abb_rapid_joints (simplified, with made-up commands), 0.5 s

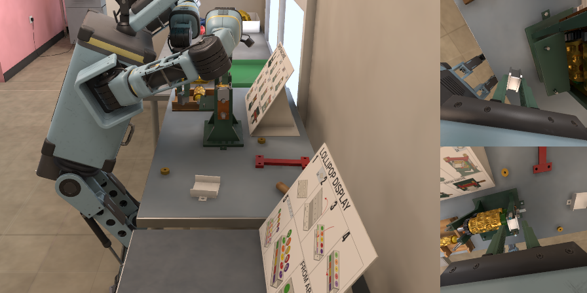R joints 139 32 -89 107 -66 97 -93, 424 -110 252, 0 0 -100, -17 -98 0, 35. L joints 146 14 -99 126 -64 73 -30, 288 13 166, 0 0 -100, 71 -70 0, 24. Torso joints 431. Base. Camera 141 -1623 762, 15 88 -45, 98 -17 0
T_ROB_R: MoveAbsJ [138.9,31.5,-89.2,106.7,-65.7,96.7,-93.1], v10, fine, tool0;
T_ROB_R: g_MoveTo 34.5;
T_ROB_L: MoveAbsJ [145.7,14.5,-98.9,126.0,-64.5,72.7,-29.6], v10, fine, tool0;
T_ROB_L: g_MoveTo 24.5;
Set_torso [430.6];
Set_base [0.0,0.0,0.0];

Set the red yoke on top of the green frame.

T_ROB_R: MoveAbsJ [136.1,37.2,-90.6,97.8,-70.7,100.1,-106.1], v200, fine, tool0;
T_ROB_R: g_MoveTo 45.5;
T_ROB_L: MoveAbsJ [145.9,18.8,-87.6,111.0,-57.7,91.0,-72.3], v300, fine, tool0;
T_ROB_L: g_MoveTo 15.6;
